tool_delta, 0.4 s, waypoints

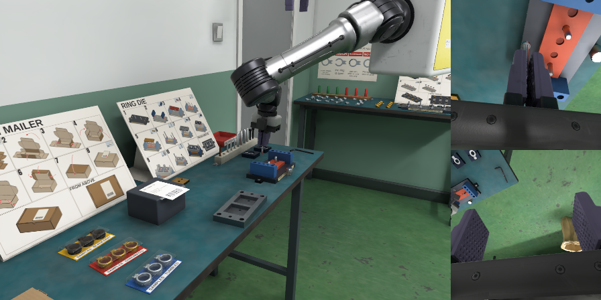R 318 -122 1689, 0 100 0, 73 0 68, 94. L 140 365 1236, -8 100 5, 86 9 -50, 5. Base. Camera 1271, 0 31 95, 100 0 0

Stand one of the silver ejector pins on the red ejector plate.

R500500500 L498552509505500500495 B500500500
